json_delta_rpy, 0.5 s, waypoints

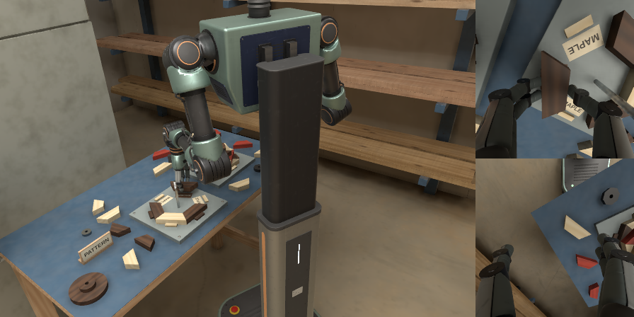R 376 -301 183, 0 0 -100, 0 100 0, 126, tips 0 -75 146, 12 74 147, -12 74 147. L 289 230 68, 0 0 -100, -82 58 0, 36, tips 0 27 145, 12 -26 146, -12 -26 146. Base. Camera -916 583 883, 77 -39 -50, -48 -88 -6

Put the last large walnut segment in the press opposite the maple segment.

{"right": {"position": {"x": 0.3, "y": 0.6, "z": 0.0}, "rotation": {"roll": -0.1, "pitch": -0.1, "yaw": 0.0}}, "left": {"position": {"x": -4.4, "y": 3.2, "z": -15.3}, "grip": 0.17, "thumb": {"thumb_x": 0.0, "thumb_y": -7.6, "thumb_z": -2.4}, "index": {"index_x": 0.0, "index_y": 5.6, "index_z": -1.6}, "middle": {"middle_x": 0.0, "middle_y": 5.6, "middle_z": -1.4}}, "base": {"forward": -0.1, "left": -0.2, "turn_left": 0.0}}
